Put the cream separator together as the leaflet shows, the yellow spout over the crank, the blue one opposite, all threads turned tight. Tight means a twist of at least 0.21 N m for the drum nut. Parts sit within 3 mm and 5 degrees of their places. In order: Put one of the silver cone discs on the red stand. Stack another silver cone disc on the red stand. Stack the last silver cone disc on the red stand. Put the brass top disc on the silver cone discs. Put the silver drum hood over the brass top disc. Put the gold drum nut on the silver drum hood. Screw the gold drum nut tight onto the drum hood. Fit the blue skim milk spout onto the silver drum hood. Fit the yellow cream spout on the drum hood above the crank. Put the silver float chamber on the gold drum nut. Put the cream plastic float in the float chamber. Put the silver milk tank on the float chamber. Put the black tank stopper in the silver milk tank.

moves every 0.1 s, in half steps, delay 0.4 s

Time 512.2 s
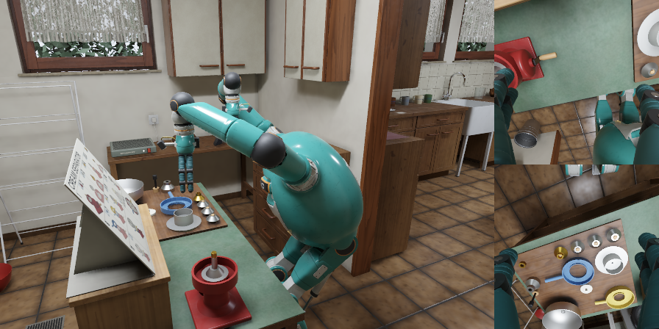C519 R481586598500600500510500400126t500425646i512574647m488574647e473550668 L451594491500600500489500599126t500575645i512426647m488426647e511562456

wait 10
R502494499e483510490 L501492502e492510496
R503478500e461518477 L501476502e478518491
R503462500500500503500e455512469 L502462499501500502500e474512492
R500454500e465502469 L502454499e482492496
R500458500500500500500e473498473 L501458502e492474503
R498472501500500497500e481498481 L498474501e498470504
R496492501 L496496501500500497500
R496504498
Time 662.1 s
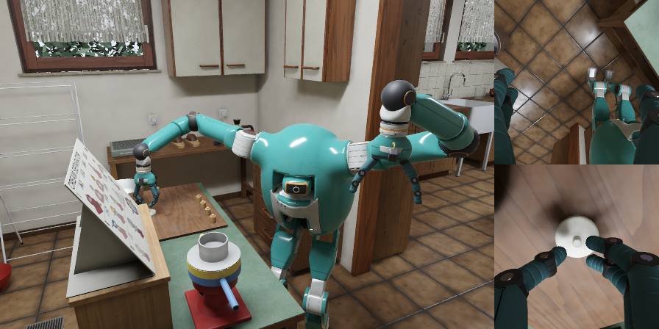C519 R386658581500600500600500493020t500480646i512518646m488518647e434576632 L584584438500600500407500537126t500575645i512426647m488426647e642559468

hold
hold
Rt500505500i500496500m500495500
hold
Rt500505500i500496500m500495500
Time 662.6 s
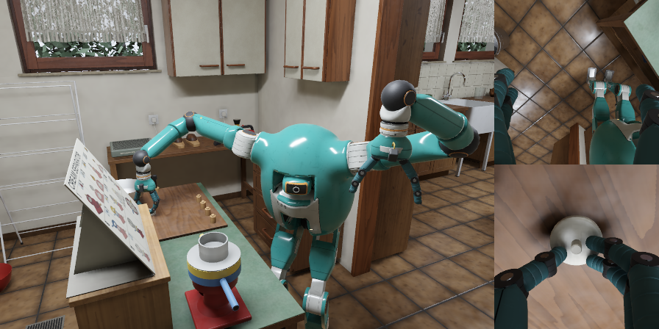C519 R386663580500600501600500493020t500481645i512518646m488518647e432576630 L584584438500600500407500537126t500575645i512426647m488426647e642559468

Rt500505500i500495500m500495500
Rt500505500m500495500
Rt500505500i500495500m500495500
Rt500499500i500500501m500495500
Rt500499500i500500499m500495500
Rt500503499i500498499m500499499
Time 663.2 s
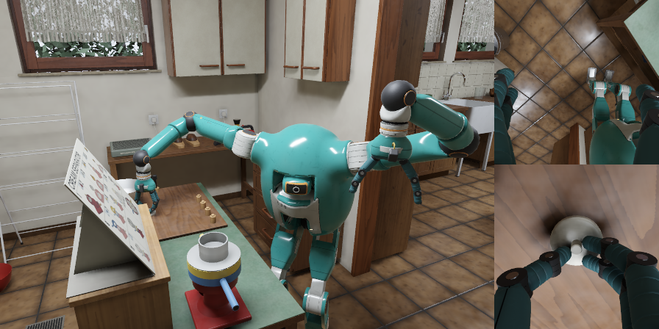C519 R386663580500600501600500493010t500486645i512514646m488513647e432576630 L584584438500600500407500537126t500575645i512426647m488426647e642559468

Rt500507497i500496498m500498498
Ri500495499
Rt500506498
Rm500499500
hold
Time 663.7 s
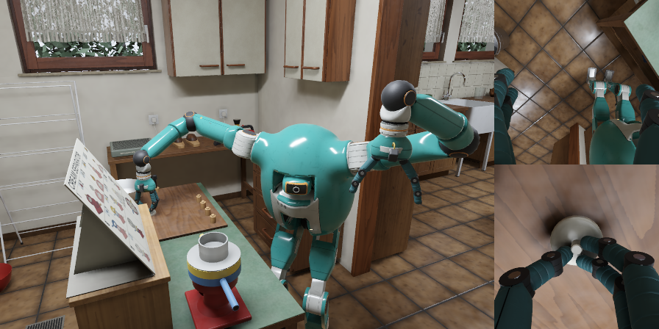C519 R386663580500600501600500493005t500488646i512512647m488506647e432576630 L584584438500600500407500537126t500575645i512426647m488426647e642559468

Rt500505498
R500494500
R502478499498500501500
R507456490498498501500i500493498e511506515
R517438475498496501500e508504511
R529430451500494500500
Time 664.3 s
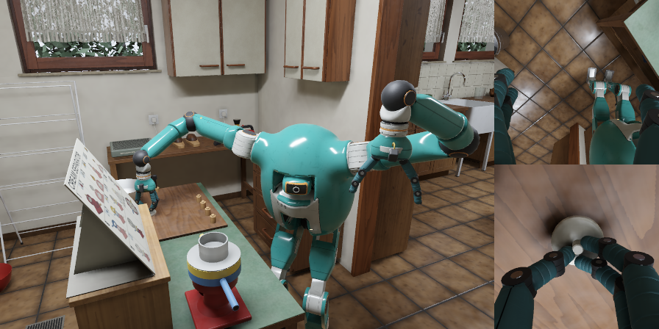C519 R386663580500600501600500493002t500490645i512513647m488505645e432576630 L584584438500600500407500537126t500575645i512426647m488426647e642559468

R545428430500494500500
R558436410500492500500
R564444401499492498500
R566450397500492497500
R567452396502490499500
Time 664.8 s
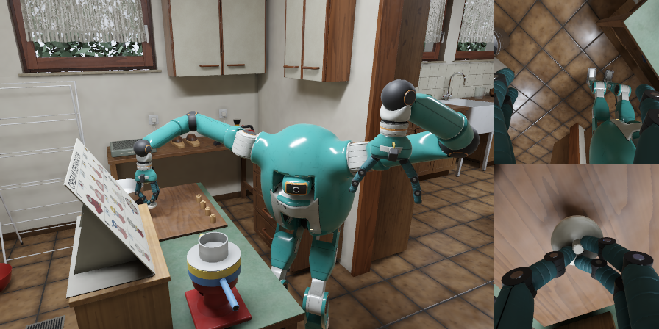C519 R391648572500600500600500496001t500490645i512512647m488505645e434576632 L584584438500600500407500537126t500575645i512426647m488426647e642559468

R567452396500488500500
R567452396499490498500
R566452397499490498500
R567452396500488500500
R567454399500488500500e489468397
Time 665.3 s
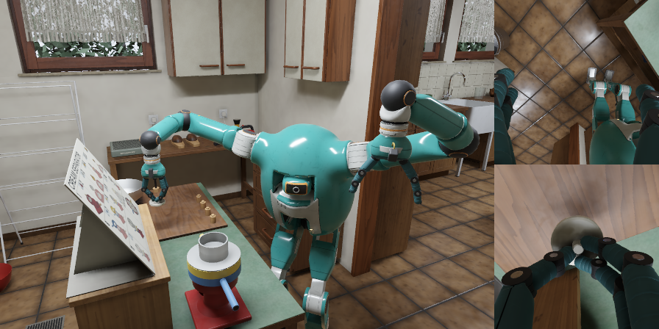C519 R408634545499600500600501505001t500490645i512512647m488505645e426572619 L584584438500600500407500537126t500575645i512426647m488426647e642560468

R566454397500488500500
R567452396499488498500
R567456396499488498500
R566456394500490500500e526468387
R567460396500490500500e537466388
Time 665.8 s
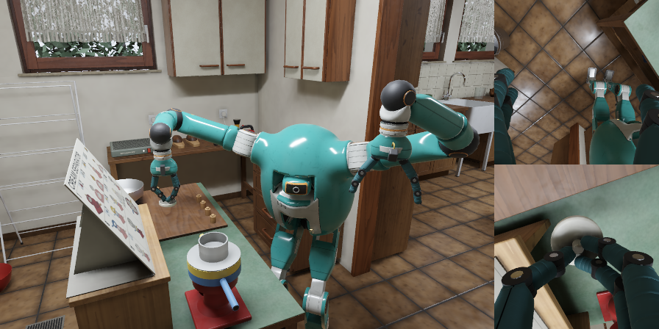C519 R427619514499600500599501517001t500490645i512512647m488505645e420564587 L584584438500600500407500537126t500575645i512426647m488426647e642559468

R569466395498490501500t500503499i500492497
R569472392498490501500
R570478389499490498500
R570486389499490498500e572496392
R569492392498490501500e583498397
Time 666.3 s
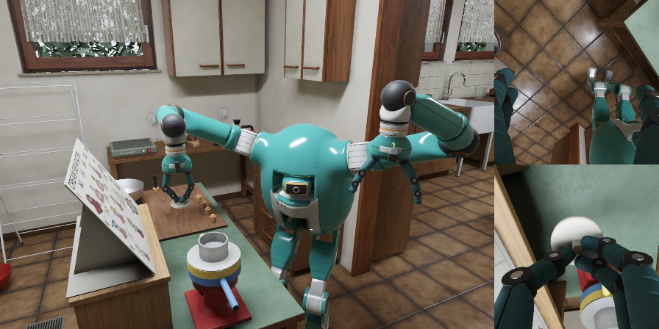C519 R444609488500600500597500525001t500490645i512512647m488505645e425557563 L584584438500600500407500537126t500575645i512426647m488426647e642559468

R568498393498492501500e591510401
R564506401498494501500e594520411
R553514417498496501500e589526425
R538514437498496501500e574524446
R525510457
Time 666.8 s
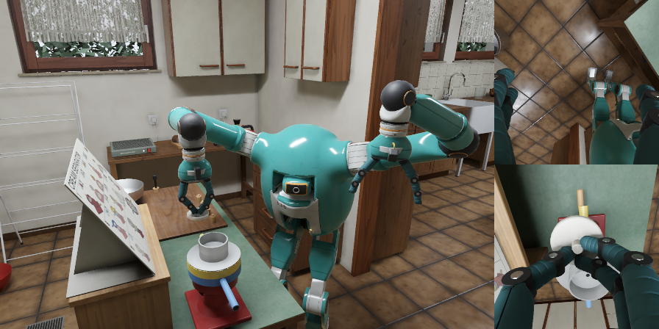C519 R463605458500600500594500534001t500490645i512512647m488505645e443555532 L584584438500600500407500537126t500575645i512426647m488426647e642560468

R514506475
hold
hold
hold
R500500500
